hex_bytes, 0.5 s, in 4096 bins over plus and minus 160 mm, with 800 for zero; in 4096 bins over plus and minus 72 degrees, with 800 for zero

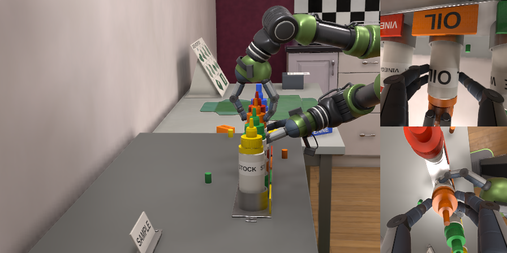R 155 318 1422, 4 100 -1, 95 -4 -30, 41, tips 0 -28 145, 12 29 147, -12 30 147. L 162 380 1417, -85 37 37, -40 0 -92, 50, tips 0 34 145, 12 -33 146, -12 -33 146. Base. Camera 483, -1 23 97, 100 3 0

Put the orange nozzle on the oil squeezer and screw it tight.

81D7FC8037F97C2E3CD198008587F08007C47F28007B87F37F97E880165A7FF759B88800800800800800800800800800800800800
